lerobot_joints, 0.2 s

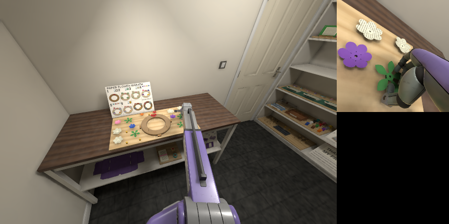R joints 25 88 165 0 -51 0, 744 -301 18, 0 0 -100, 91 -41 0, 14, tips 17 25 104, 17 71 105, 6 37 87, -9 32 78, -19 32 71. Torso joints 593. Base. Camera 36 137 735, 72 -30 -62, -38 -92 0
{"j1.pos": 24.6, "j2.pos": 87.8, "j3.pos": 164.8, "j4.pos": 0.1, "j5.pos": -50.7, "j6.pos": -0.4, "grip.pos": 15, "thumb_x.pos": 16.9, "thumb_y.pos": 24.9, "thumb_z.pos": 104.0, "index_x.pos": 17.1, "index_y.pos": 71.3, "index_z.pos": 105.2, "middle_x.pos": 6.1, "middle_y.pos": 36.5, "middle_z.pos": 86.6, "ring_x.pos": -8.7, "ring_y.pos": 31.9, "ring_z.pos": 78.2, "little_x.pos": -18.6, "little_y.pos": 32.0, "little_z.pos": 70.6, "t1.pos": 593.3, "forward.pos": 0.0, "left.pos": 0.0, "turn_left.pos": 0.0}

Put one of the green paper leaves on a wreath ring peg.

{"j1.pos": 24.6, "j2.pos": 87.8, "j3.pos": 165.3, "j4.pos": 0.1, "j5.pos": -50.6, "j6.pos": -0.4, "grip.pos": 11, "thumb_x.pos": 16.9, "thumb_y.pos": 26.8, "thumb_z.pos": 103.5, "index_x.pos": 18.1, "index_y.pos": 66.4, "index_z.pos": 105.2, "middle_x.pos": 6.0, "middle_y.pos": 36.7, "middle_z.pos": 86.8, "ring_x.pos": -8.8, "ring_y.pos": 32.1, "ring_z.pos": 77.9, "little_x.pos": -18.2, "little_y.pos": 32.2, "little_z.pos": 71.0, "t1.pos": 593.4, "forward.pos": -0.1, "left.pos": -0.1, "turn_left.pos": 0.0}
